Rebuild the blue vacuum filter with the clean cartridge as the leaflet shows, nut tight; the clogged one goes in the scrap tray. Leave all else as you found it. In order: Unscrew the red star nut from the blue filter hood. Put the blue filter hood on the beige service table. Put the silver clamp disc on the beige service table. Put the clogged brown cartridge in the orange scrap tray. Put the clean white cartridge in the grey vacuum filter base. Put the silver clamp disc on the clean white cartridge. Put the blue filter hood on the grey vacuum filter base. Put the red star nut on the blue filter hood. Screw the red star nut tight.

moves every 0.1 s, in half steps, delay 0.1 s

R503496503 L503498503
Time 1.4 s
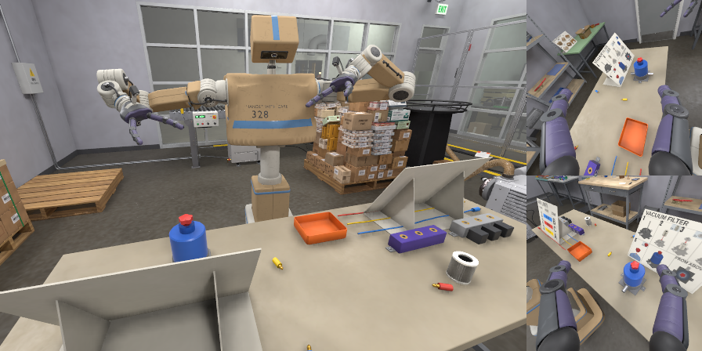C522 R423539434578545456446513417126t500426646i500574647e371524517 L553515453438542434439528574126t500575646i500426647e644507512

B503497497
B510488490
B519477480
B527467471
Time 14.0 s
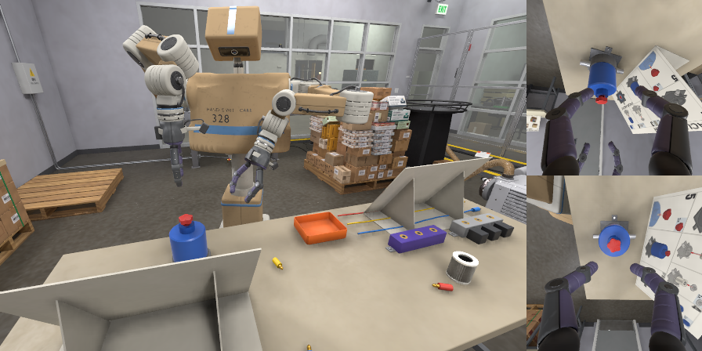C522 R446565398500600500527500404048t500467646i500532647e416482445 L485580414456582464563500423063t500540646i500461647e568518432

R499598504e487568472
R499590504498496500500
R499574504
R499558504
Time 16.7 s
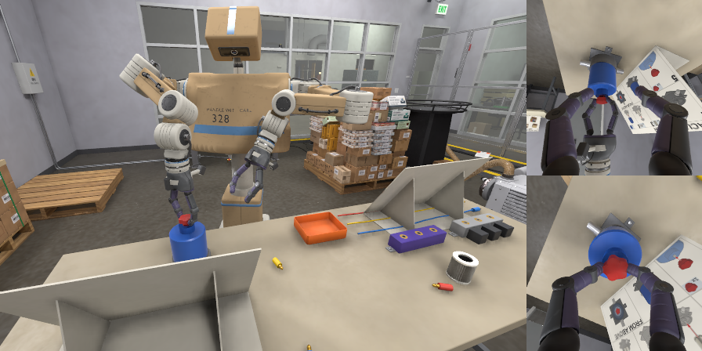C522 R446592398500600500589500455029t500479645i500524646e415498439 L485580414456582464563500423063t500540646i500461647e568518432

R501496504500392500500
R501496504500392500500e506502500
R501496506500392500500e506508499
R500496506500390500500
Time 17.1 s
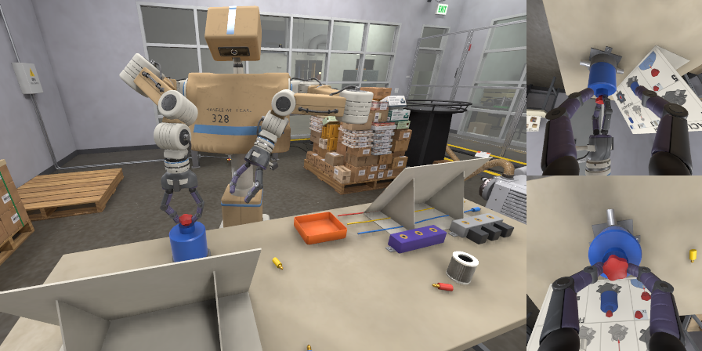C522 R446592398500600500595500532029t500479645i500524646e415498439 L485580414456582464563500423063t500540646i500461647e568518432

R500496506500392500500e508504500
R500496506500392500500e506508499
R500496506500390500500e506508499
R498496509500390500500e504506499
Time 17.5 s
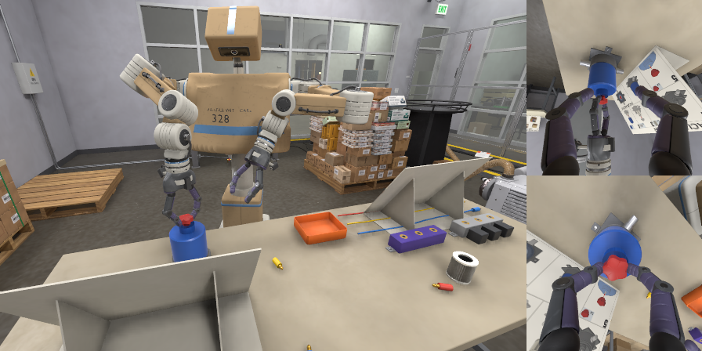C522 R447592397500600500544500590029t500479645i500524646e415498439 L485580414456582464563500423063t500540646i500461647e568518432

R498496509500392500500e506502500
R498496507500392500500e508504500
R498496507500392500500e508502500
R496496507500390500500e504504499
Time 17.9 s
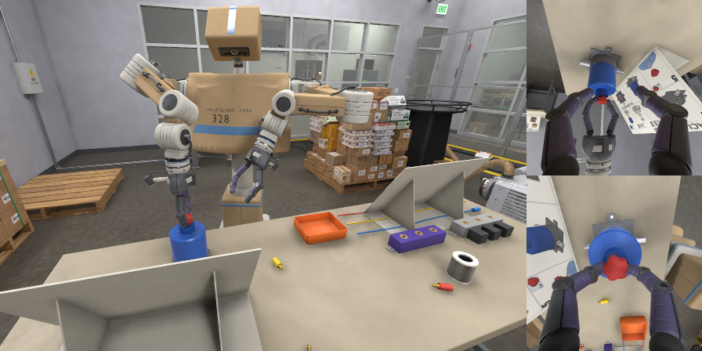C522 R447592397500600500466500594029t500479645i500524646e416498439 L485580414456582464563500423063t500540646i500461647e567518432

R496496507500392500500e504504499
R496496507500392500500e504506499
R495496505500394500500e506502500
R495496505500394500500e506502500
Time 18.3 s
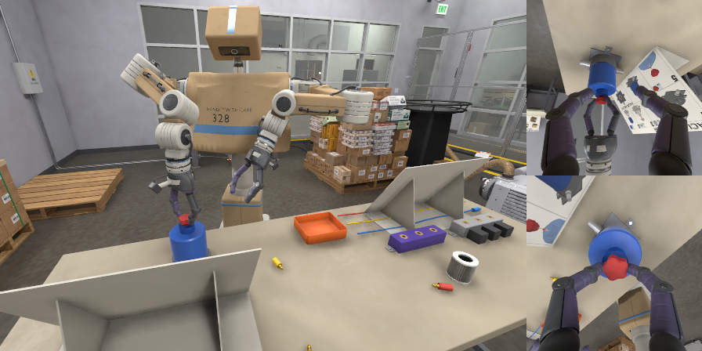C522 R447592398500600500409500541029t500479645i500524646e416498439 L485580414456582464563500423063t500540646i500461647e568518432

R495496505500394500500e504506499
R495496503500392500500e502506500
R495496503500394500500
R495494503498392500500
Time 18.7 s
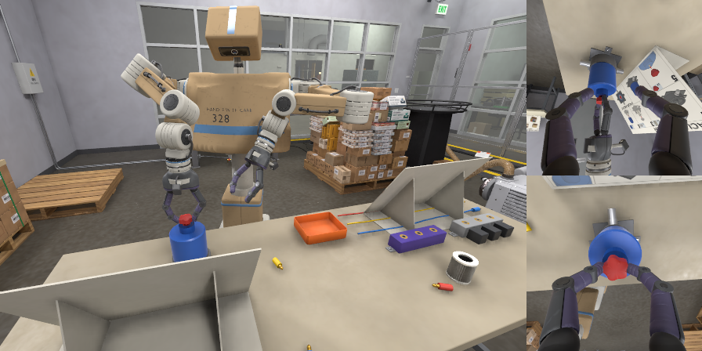C522 R447592398500600500406500465029t500479645i500524646e416497439 L485580414456582464563500423063t500540646i500461647e567518432

R495494503498392500500
R496496501500400500500
R496496501500434500500
hold
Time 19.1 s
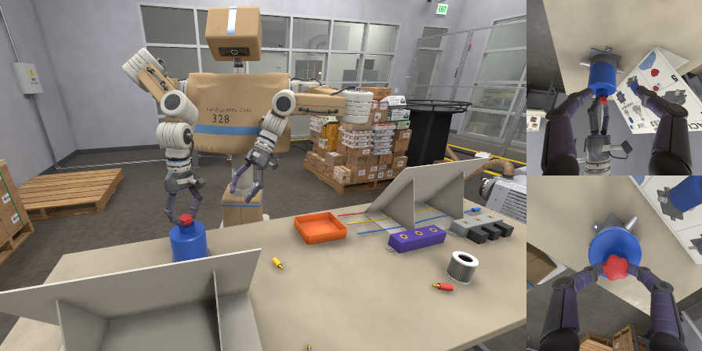C522 R447592398499600500454500411029t500479645i500524646e418493441 L485580414456582464563500423063t500540646i500461647e567518432

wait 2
Rt500520492i500469487
Rt500501500i500499500
Rt500498500i500502500
Rt500497500i500504500
Rt500492500i500508500
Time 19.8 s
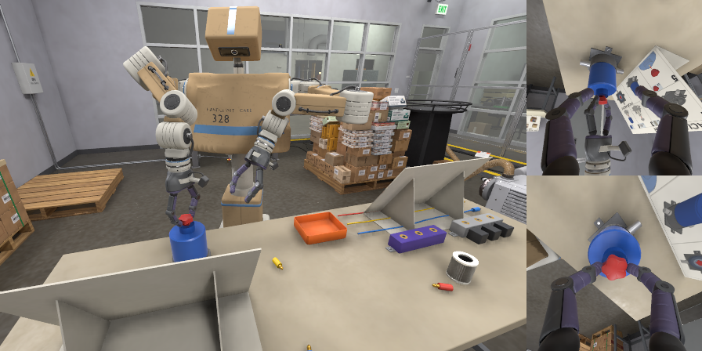C522 R447591398500600500458499409035t500475646i500526646e418493441 L485580414456582464563500423063t500540646i500461647e568518432

Rt500491500i500508500
Rt500492500i500505500
Rt500497500
R499496504500524500500
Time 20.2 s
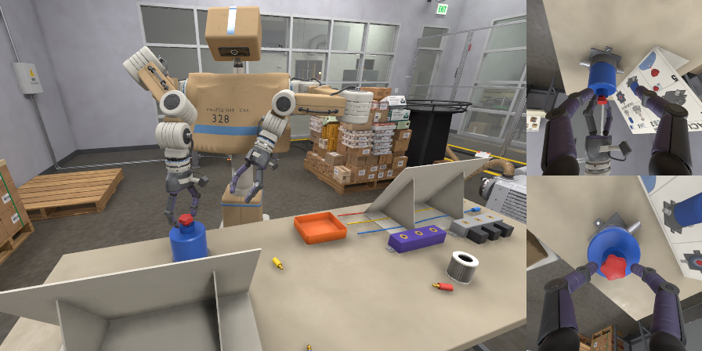C522 R446591398500600500458499409050t500466646i500533646e418493441 L485580414456582464563500423063t500540646i500461647e567518432

R499496504500566500500
R499498504500596500500
R499498504500606500500
R499498502500608500500
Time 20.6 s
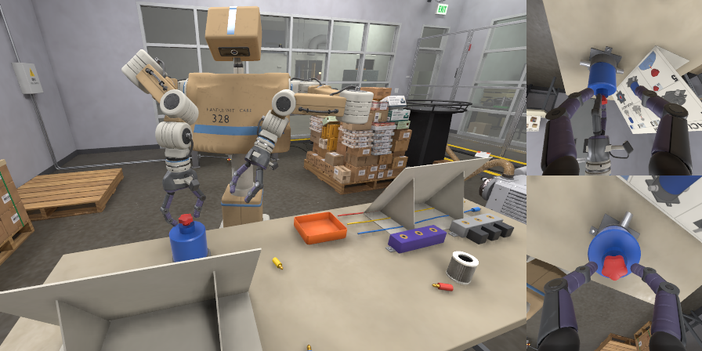C522 R447591398500600500414500449050t500467646i500533646e416496440 L485580414456582464563500423063t500540646i500461647e567518432

R499498504500608500500
R499498504500606500500
R497498505500606500500
R497498505500608500500
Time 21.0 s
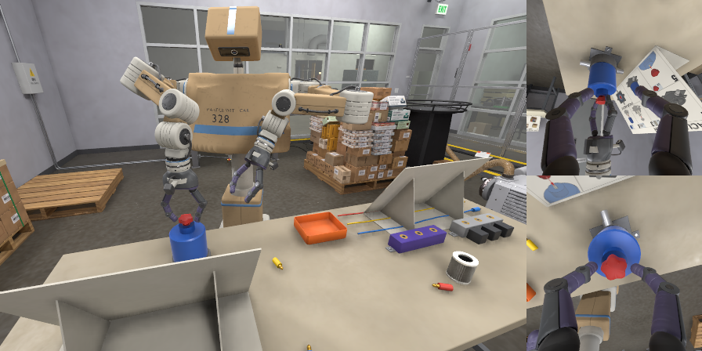C522 R447591398500600500403500526050t500467646i500533646e414501438 L485580414456582464563500423063t500540646i500461647e567518432

R499498504500606500500
R499498504500608502500e508514498
R499498502500608502500
R499498502500608500500e506502500
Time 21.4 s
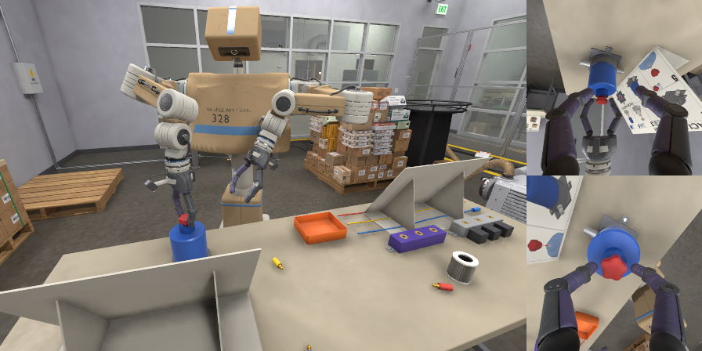C522 R447591398500600500450500587050t500467646i500533646e414504438 L485580414456582464563500423063t500540646i500461647e567518432

R499498504500608500500e504496501
R497496505500608500500
R500496506500608500500e504508499
R497498505500606500500e506500500
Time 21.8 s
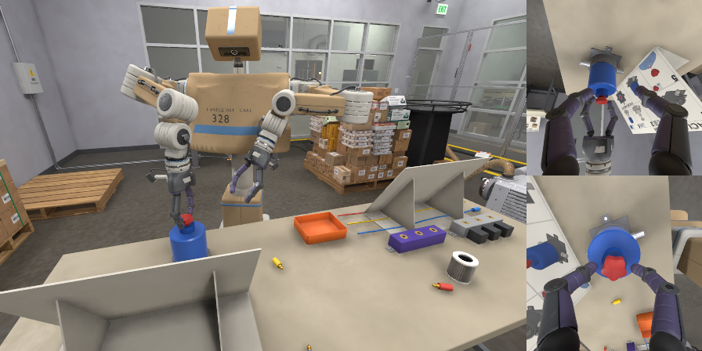C522 R447591398500600500528500596050t500467646i500533646e414504438 L485580414456582464563500423063t500540646i500461647e568518432

R497498503500606500500e504496501
R499498504500608500500
R499496504500608500500e508508500
R499498504500606500500e506500500
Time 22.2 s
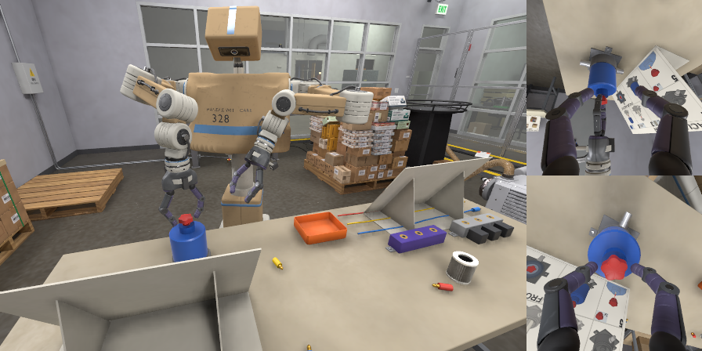C522 R447591398500600500587500549050t500467646i500533646e414504438 L485580414456582464563500423063t500540646i500461647e568518432

R497498505500608500500e504496501
R499498504500608500500e506502500
R497496505500608500500e506502500
R499498504500608500500e502502500
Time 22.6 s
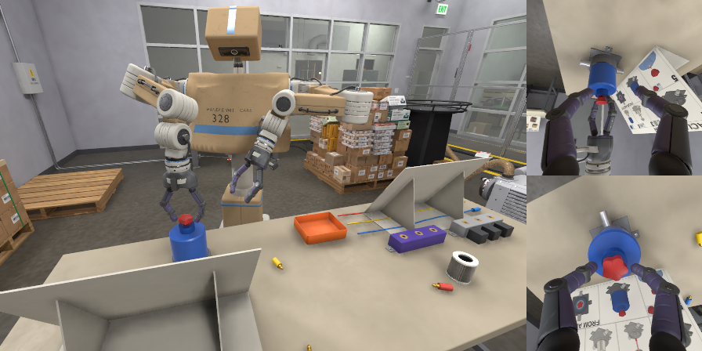C522 R447591398500600500596500472050t500467646i500533646e414503438 L485580414456582464563500423063t500540646i500461647e568518432

R499498504500610500500e502502500
R499498504500608500500e508504500
R497498505500608500500
R497496505500608500500e502504500
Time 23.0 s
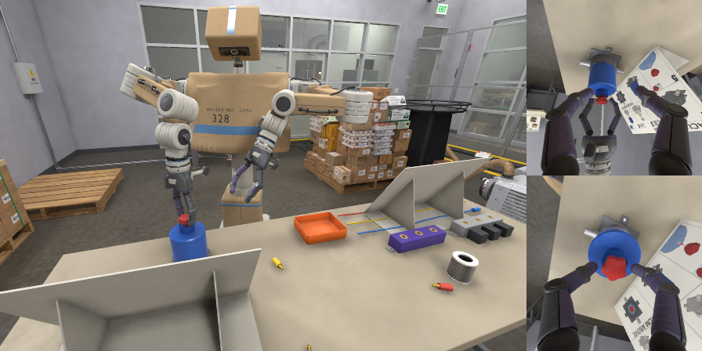C522 R447591398500600500547500412050t500467646i500533646e414504438 L485580414456582464563500423063t500540646i500461647e568518432

R499496502500608500500
R499496502500586500500
R499498504500544500500
hold
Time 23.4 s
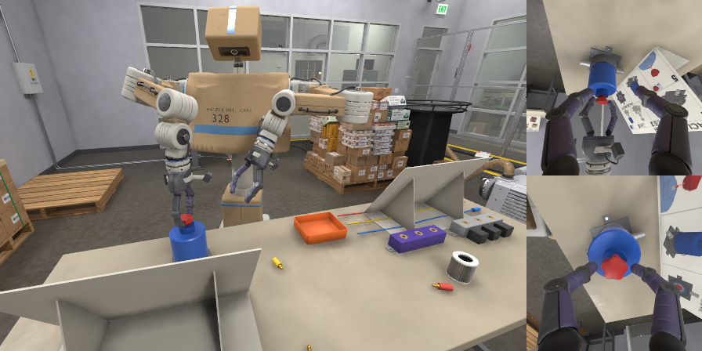C522 R446591398500600500490500400050t500467646i500533646e414506438 L485580414456582464563500423063t500540646i500461647e568518432

hold
hold
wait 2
R499496502
hold
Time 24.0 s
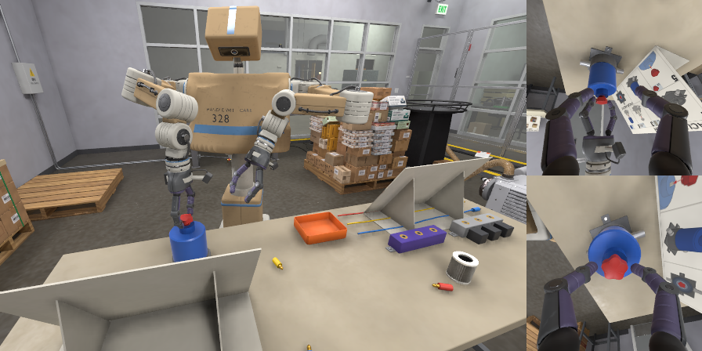C522 R447591398500600500490500400050t500467646i500533646e414506438 L485580414456582464563500423063t500540646i500461647e568518432

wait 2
Rt500505500i500495500
hold
Rt500505500
Rt500505500i500495500
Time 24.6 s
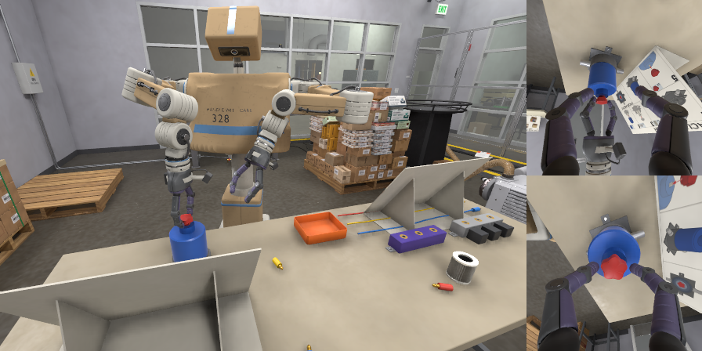C522 R447591398500600500490500400042t500471646i500529646e414506438 L485580414456582464563500423063t500540646i500461647e568518432

Rt500505500i500495500
Rt500505500
Rt500499500i500495500
Rt500515495i500479493
Rt500529487i500460480
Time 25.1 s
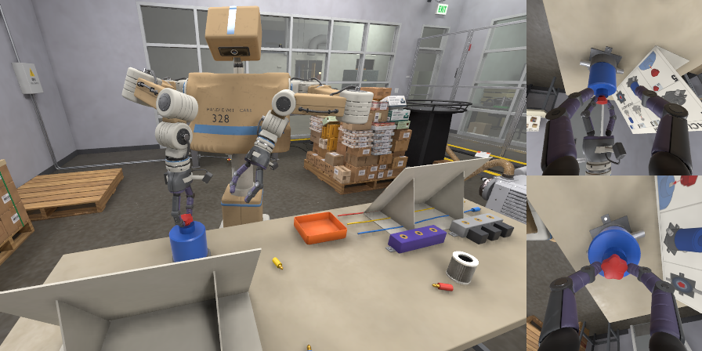C522 R447591398500600500490500400034t500474646i500524647e414506438 L485580414456582464563500423063t500540646i500461647e568518432

Rt500540478i500449465
R499498504500476500500i500450466
R499496504500432500500t500539479i500449466
R499496502498400499500t500538479e503476503
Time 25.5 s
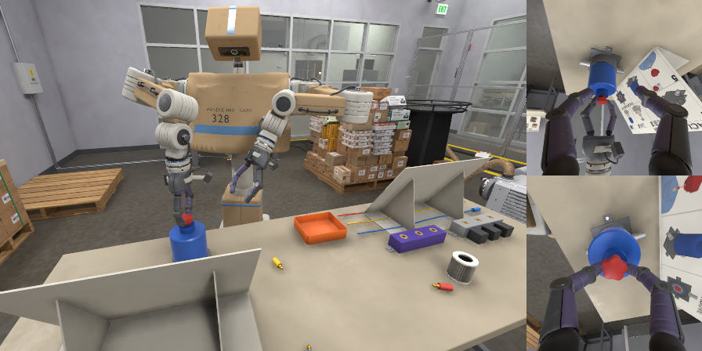C522 R447591398500600500512500401030t500477645i500523646e414505438 L485580414456582464563500423063t500540646i500461647e568518432

R499496502500388498500
R499496502500390500500
R499496502500390500500
R499494502500386500500
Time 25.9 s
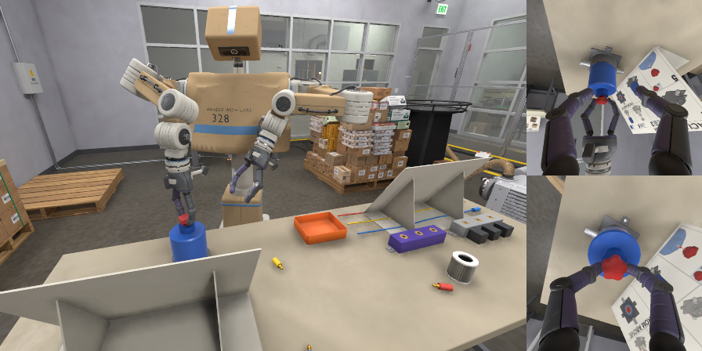C522 R447591398500600500580500441030t500477645i500523646e415500439 L485580414456582464563500423063t500540646i500461647e568518432

R499496502500386500500
R499496502500390500500e502498501
R499494504500388500500
R499496502500388500500e502506500
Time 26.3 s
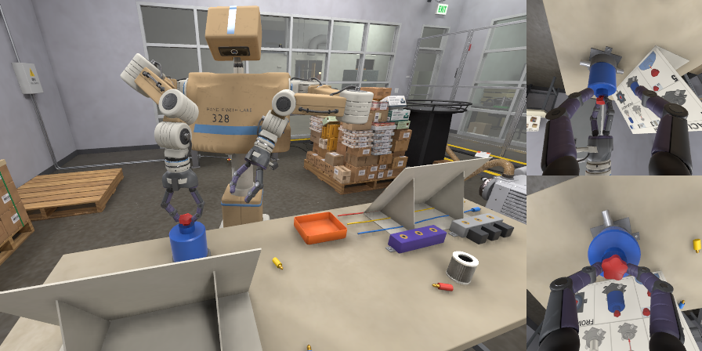C522 R447591398500600500598500520030t500477645i500523646e416497439 L485580414456582464563500423063t500540646i500461647e568518432

R499496502500388500500
R499494504500388500500e502506500
R499494504500388500500
R499496504500386498500e502502500
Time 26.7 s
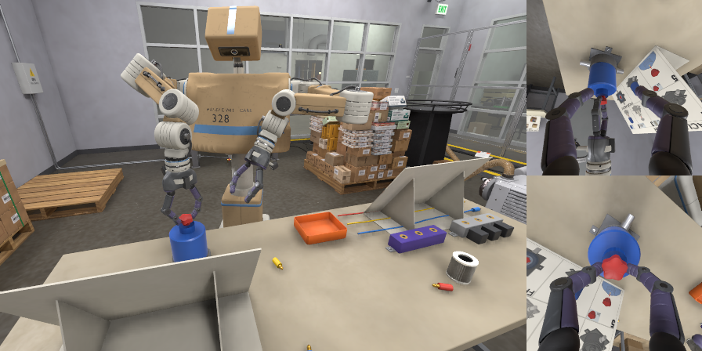C522 R447591398500600501552499586030t500477645i500523646e416498439 L485580414456582464563500423063t500540646i500461647e568518432

R499496504498388500500e504504499
R499496504498390500500e504506499
R499496504500390500500e504508499
R499494504500388500500
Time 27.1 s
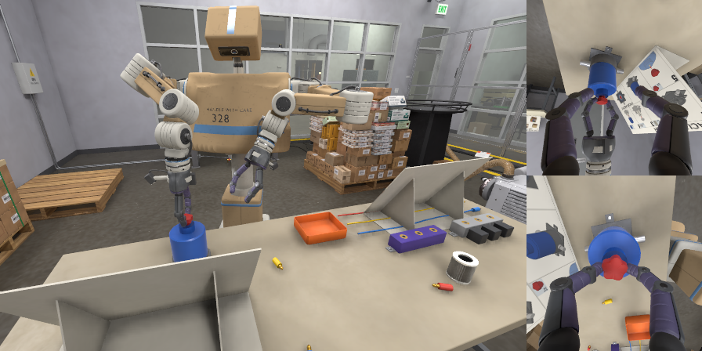C522 R447591398500600500473500596030t500477645i500523646e416498439 L485580414456582464563500423063t500540646i500461647e568518432

R499494504500388500500e506502500
R499496504500390500500e504506499
R499496504500388500500e504506499
R497496505500388500500e502504500
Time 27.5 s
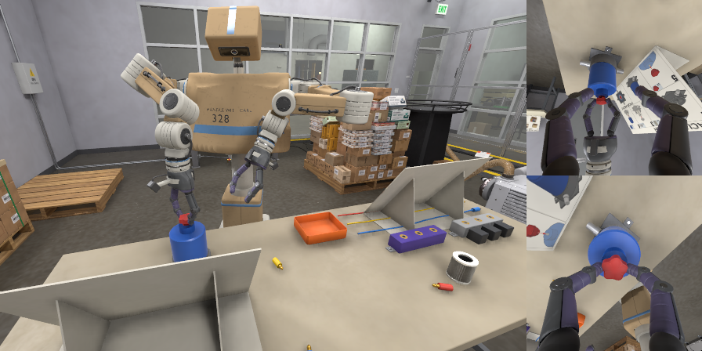C522 R447591398499600500411499545030t500477645i500523646e416498439 L485580414456582464563500423063t500540646i500461647e568518432

R497496503500388500500
R497496503500390500500e502504500
R497494503500388498500
R497494503500390498500e504496501
